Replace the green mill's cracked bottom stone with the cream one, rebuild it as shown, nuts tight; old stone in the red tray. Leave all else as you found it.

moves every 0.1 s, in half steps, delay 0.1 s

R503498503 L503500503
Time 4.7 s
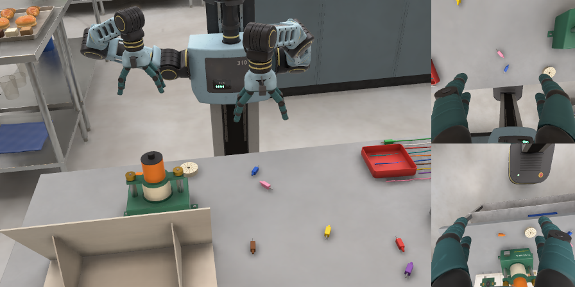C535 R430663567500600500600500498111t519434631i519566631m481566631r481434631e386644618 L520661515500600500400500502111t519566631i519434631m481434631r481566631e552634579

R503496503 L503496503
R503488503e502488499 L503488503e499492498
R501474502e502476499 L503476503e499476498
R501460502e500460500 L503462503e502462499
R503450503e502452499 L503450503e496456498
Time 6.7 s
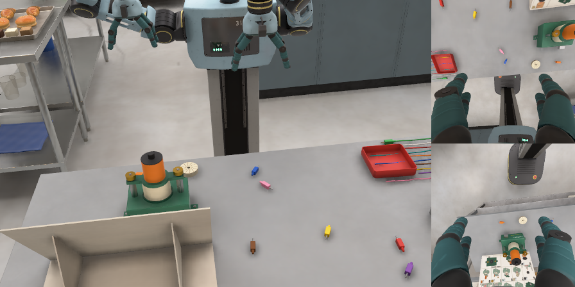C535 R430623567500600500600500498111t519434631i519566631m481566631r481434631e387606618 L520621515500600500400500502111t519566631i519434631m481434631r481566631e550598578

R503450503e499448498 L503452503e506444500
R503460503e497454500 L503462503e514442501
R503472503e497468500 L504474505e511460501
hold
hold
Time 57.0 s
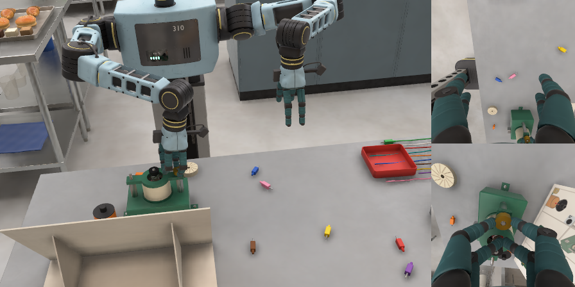C535 R458683485483598494532500405019t518483630i519518630m481505626r481494626e401619526 L542662520500600500508500400111t519566631i519434631m481434631r481566631e577613588

hold
hold
R497498503500506500500t500515494i500475488m500487493r500514493
R497496505500518500500t500505498i500491497m500496498r500505498
R496486508500552500500t500499500i500501500m500501500r500499500
R496478514502588499500t500497500i500503500m500503500r500497500
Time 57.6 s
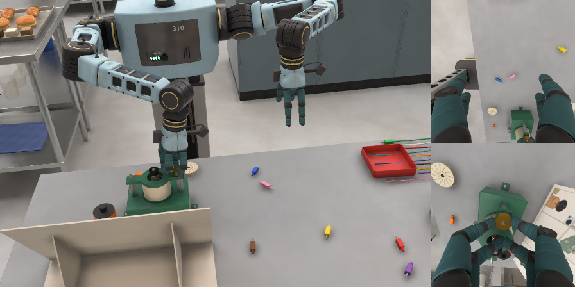C535 R458683485483598495530500405020t518482630i519519630m481505626r481494627e401619526 L542662520500600500508500400111t519566631i519434631m481434631r481566631e577613588

R498478520499620498500t500496500i500505500m500504500r500495500
R503486521500636500500t500494500i500506500m500512502r500489502
R507494520500644500500t500497500i500503500m500514503r500488503
R507498518500646500500t500499500m500512503r500489503e502504499
R510500515500648500500t500500501m500508503e492500499
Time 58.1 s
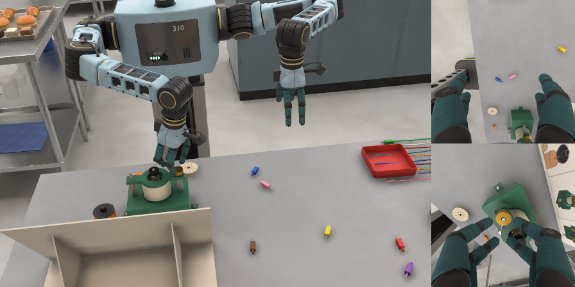C535 R459680489486599510439500421033t518475630i519525631m481518629r481482629e403619526 L542662520500600500508500400111t519566631i519434631m481434631r481566631e577613588

R513500512500646500500r500495502e486500499
R518498509502646499500m500503501e483498499
R517498504502646499500
R517498499500648500500
R516498494500648500500
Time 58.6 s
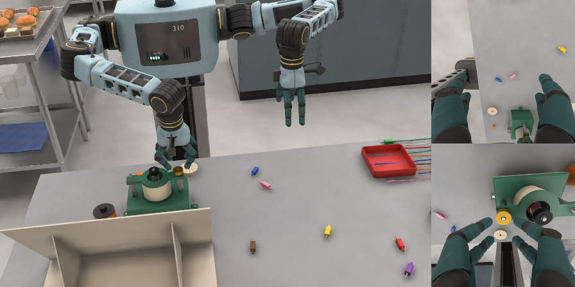C535 R463680491501598517400500508033t518475631i519525631m481524631r481476631e399618525 L542662520500600500508500400111t519566631i519434631m481434631r481566631e577613588

R513498491500648500500
R511498488502646499500
R507498486502646499500
R503498482499646498500e487468506
R499500483500646500500e496462508
